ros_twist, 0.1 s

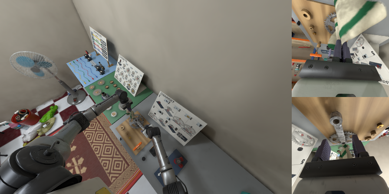R 398 170 90, 10 46 -88, -98 20 -1, 60. L 441 378 162, -7 -37 -93, 98 -21 0, 2. Base. Head 35 57. Camera 217 40 949, 44 31 -84, 58 -81 0

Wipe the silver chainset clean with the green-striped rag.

right_twist: {linear: {x: 0.000, y: 0.000, z: 0.000}, angular: {x: 0.00, y: 0.00, z: 0.00}}
right_gripper: {position: 0.060}
left_twist: {linear: {x: 0.000, y: 0.000, z: 0.000}, angular: {x: 0.00, y: 0.00, z: 0.00}}
left_gripper: {position: 0.001}
cmd_vel: {linear: {x: 0.000, y: 0.000}, angular: {z: 0.00}}
head: {pan: 0.00, tilt: 0.00}
